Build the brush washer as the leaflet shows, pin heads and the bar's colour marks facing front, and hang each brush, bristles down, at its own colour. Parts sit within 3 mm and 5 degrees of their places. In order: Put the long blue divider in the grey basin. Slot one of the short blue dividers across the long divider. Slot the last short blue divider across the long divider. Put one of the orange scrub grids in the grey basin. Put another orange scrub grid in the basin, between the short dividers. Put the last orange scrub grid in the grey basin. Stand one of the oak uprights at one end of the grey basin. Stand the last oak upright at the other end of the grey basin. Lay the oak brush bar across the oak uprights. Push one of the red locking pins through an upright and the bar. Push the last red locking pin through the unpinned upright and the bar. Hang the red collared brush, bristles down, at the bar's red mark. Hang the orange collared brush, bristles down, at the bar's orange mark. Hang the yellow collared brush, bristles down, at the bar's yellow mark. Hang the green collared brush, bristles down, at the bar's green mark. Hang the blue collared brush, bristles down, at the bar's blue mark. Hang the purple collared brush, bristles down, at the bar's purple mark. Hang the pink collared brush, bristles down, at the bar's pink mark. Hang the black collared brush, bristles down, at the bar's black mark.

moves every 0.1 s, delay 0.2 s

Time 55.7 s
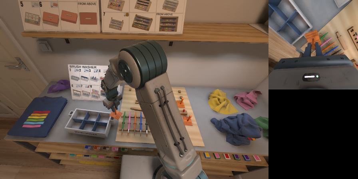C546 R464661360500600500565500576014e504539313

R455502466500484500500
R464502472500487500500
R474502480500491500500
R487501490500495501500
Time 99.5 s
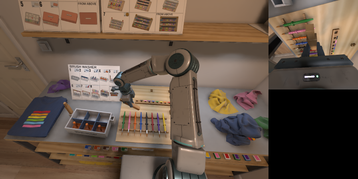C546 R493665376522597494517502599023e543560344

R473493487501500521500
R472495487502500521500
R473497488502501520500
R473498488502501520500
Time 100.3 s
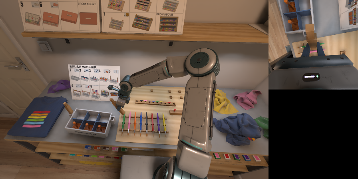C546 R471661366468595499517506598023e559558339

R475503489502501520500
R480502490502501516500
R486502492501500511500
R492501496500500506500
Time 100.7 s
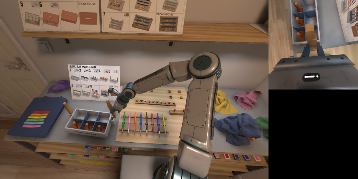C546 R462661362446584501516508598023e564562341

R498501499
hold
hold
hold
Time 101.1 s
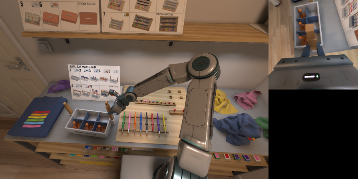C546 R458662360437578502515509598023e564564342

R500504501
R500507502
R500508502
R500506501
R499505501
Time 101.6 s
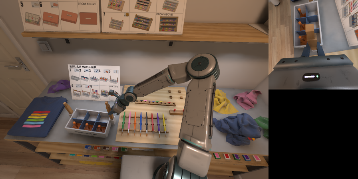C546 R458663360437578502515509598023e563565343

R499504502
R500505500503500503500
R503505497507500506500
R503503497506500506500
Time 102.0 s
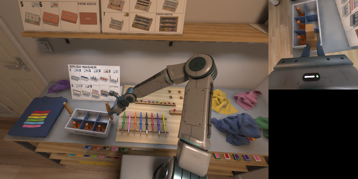C546 R458666361438578502515509598023e562566344

hold
hold
R501505498502500503500
R502509497505500504500
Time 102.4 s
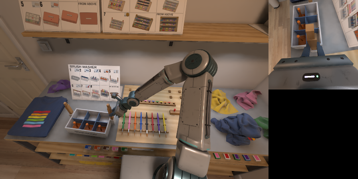C546 R459667360433574507514504599023e558560341

R502513498504500503500
R501515500
R501516500
R501513500
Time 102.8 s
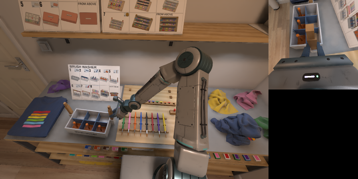C546 R459669359430571509514501599023e550557341

R500507500
hold
hold
R500500500500500500500
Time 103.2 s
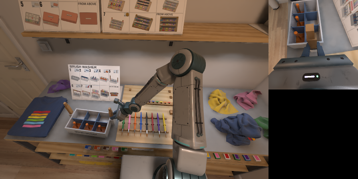C546 R459675359430571510514501599023e547559343

hold
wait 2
R500500500500500500515
hold
hold
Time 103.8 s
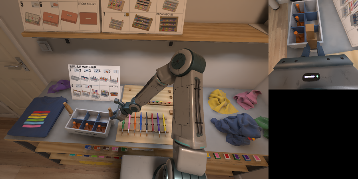C546 R459675359429570510514501599023e547559343

hold
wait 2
R507486499
R515473499500500499500
R527471504500500496500
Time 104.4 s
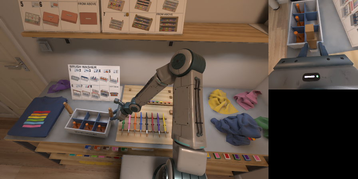C546 R459675359429570510514501599038e547559343

R535479510499500493503e582525491
R544491522499500490500e589546494
R552500529499499487504e572546493
R554508530498498485500e545532493
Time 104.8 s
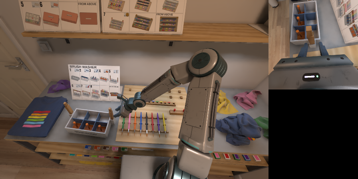C546 R466666360432573510514500599039e567559338

R553511530498499484504e525518494
R553513531498499484500
R554513531498499484503
R554512531498499484500
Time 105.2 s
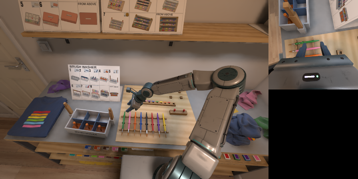C546 R489667373448585507513499599049e589573335

R554512531498499483504
R555512531498499483500e496502504
R554512532498499484500e495504506
R554511532498499484500e494505507
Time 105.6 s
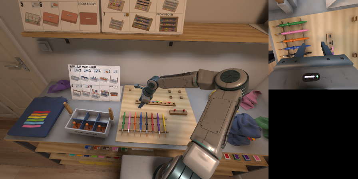C546 R508671383465594505512499599056e591575334

R553511531499499484500e491505509
R545509526499499486500e491505509
R534507520499499489500e491504508
R519503512e493502506
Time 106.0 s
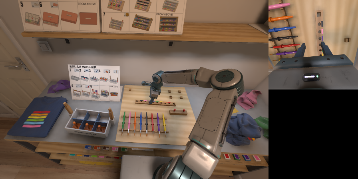C546 R530675396486599501510500599056e589577336

R507502505500500497500e497500502
Re498499501
hold
hold
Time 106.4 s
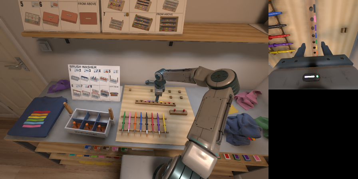C546 R542678403498600500509500600056e587579338

hold
R500511500
R500521501
R500527501
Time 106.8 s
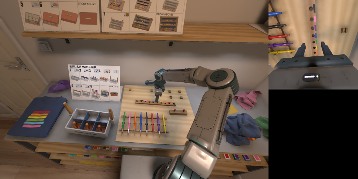C546 R542678403499600500509500600056e587578339

R500524501
R500522500e500514505
R500520500e500514505
R500519500e500512504
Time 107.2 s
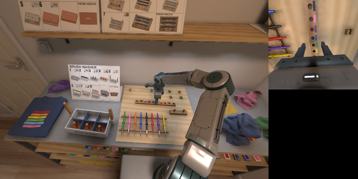C546 R542687403499600500509500600056e586583341

R500516500e499509504
R500510500e500506502
Re500502501
hold
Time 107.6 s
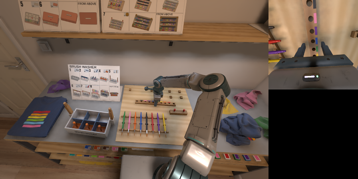C546 R542694403499600500509500600056e586588343

hold
R500500500501500500460
R500500500501500500460
R501499500500501499460
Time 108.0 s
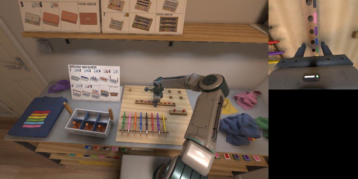C546 R542696403499600500509500600056e586589344

R500499500500501500490
R500500500500500500490
R500500499500500500490
hold
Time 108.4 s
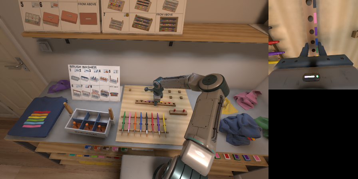C546 R542696404499600501510499599031e586589343

hold
hold
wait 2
R499484500500501500500
R496469499500503500500
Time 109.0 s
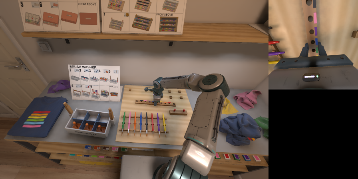C546 R542696403499600501510499599031e586588343

R487460496500509501500e497474492
R479464492500516502500e494475493
R475470491501520503500e492475493
R475475490501520503500e492477493
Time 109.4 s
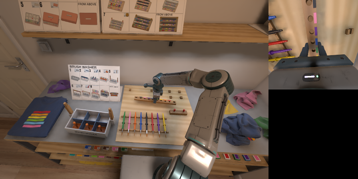C546 R539684402498600501518499598031e585582341

R475478489501520505500e494480493
R475479490502520506500e495480492
R476480490502519507500
R477480489502519507500
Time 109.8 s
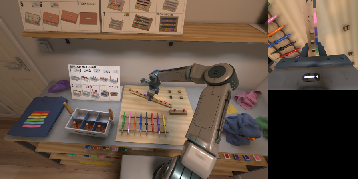C546 R529674398494600503545500589031e582572338

R478480489501519508500
R478480490501519509500
R478481490501518509500
R478481489501518510500
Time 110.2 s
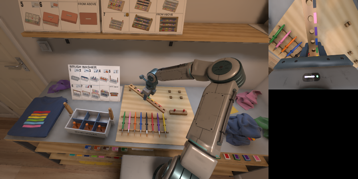C546 R520667394487599508565502576031e580564334

R478481489500518510500
R479481489500518511500e499485487
R479482489500517511500
R479483489499517512500
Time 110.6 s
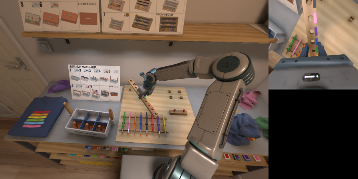C546 R512660390476596514581512557031e579556329

R478483489498517512500
R479484489498517511500
R478485489498517511500
R477486489497517511500
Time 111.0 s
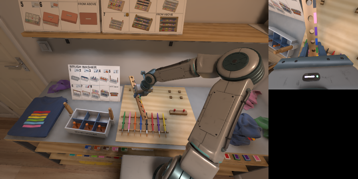C546 R503653386466592520590526536031e577550324

R477487490495517511500
R477487490494517511500
R475487490494517510500
R474488490493517508500
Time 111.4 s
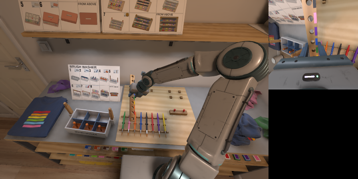C546 R493647381457587525590542509031e572543320

R473489491492517507500
R473491491491517506500
R473493491490517504500
R472494492489517502500
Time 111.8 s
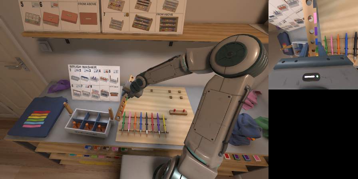C546 R483642377454584527584552483031e563538317

R471495494489517500500e466493498
R472496494489517499500e466495499
R472498494488517498500e464497500
R472499495488516496500e463498501
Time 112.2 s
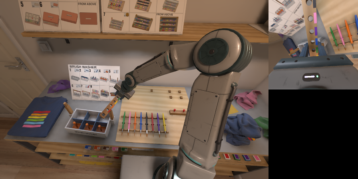C546 R471640374458587525575549456031e550533315

R472500496489516495500e463502503
R473501496489516494500
R474502495490517493500
R474503496490517493500
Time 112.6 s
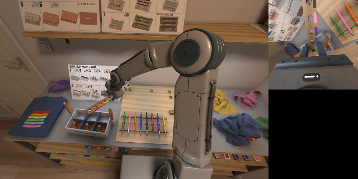C546 R460640372468593519565536433031e536533316

R473504496491517493500
R473505496491517493500
R473505495492517493500
R472505495493518493500
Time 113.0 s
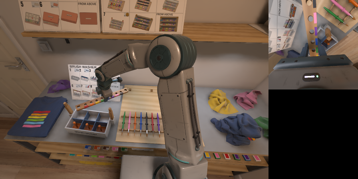C546 R449641370481598511549519415031e522536319

R472506495494519494500
R472507494495519494500
R473507494496519495500
R472507493496519496500e472519504
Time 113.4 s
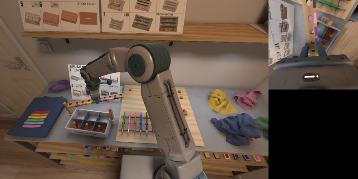C546 R438644368492600504527506404031e508543321

R472506493497520497500e474518503
R474507493498519498500
R478505493499516499500
R485503495500512500500
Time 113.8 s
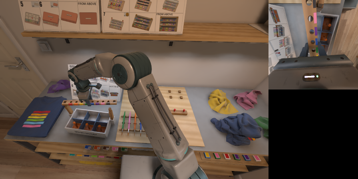C546 R427647365499600500500500400031e497550323

R492501498
R497500499500502500500
hold
hold
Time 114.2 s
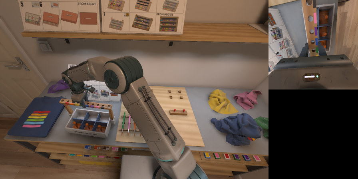C546 R421648364499600500486500401031e491553322

R502501501
R502503501500500499500
R501506501
R500507500
R500506500
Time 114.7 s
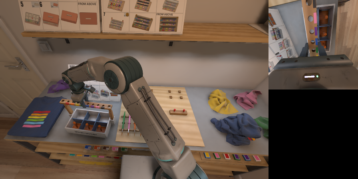C546 R422649364500600500486500401031e490554322

R501505500
hold
hold
R500500500
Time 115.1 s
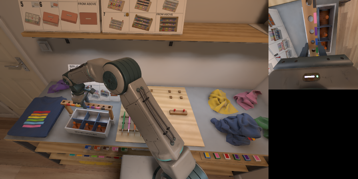C546 R422651364500600500486500401031e489555323

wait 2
R500508500
R501516499
R501519499
R500515500
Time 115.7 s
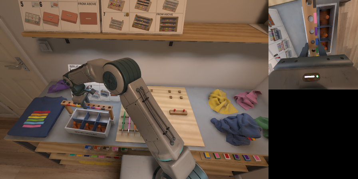C546 R422653364500600500486500401031e489556323

R500508500
R500503500
hold
hold
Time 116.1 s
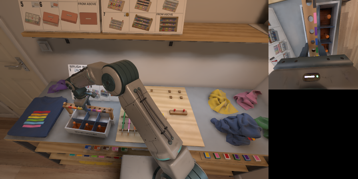C546 R422659364500600500486500401031e488558324

R500500500
hold
hold
hold
R500500500500500500515
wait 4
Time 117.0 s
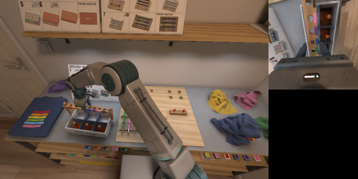C546 R422659364500600500486500401046e488558324

hold
R501486500
R505472500
R520468502500498500500
R539476502500496500500
R552486505500495500500
R556492504500495500500
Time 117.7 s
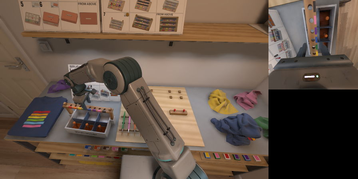C546 R425651364500600500487500401046e491553322

R557496504499494500500e537478497
R557496504499494500500e537480496
R558496505500494500500e536482494
R557497504500494500500
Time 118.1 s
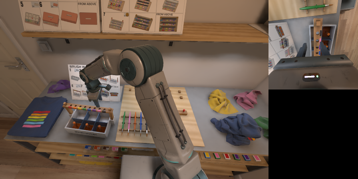C546 R446647366500600500494500400046e505542320

R557498504500494500500
R557500505500495499500
R558502505500495499500
R557504504500494500497
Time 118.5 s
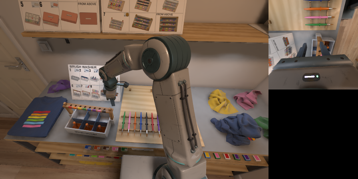C546 R466646368500600500502500400046e519536316

R557506504499494500500
R557507505499494500500e527496498
R556509505500495500500e527498500
R556510504500495500500
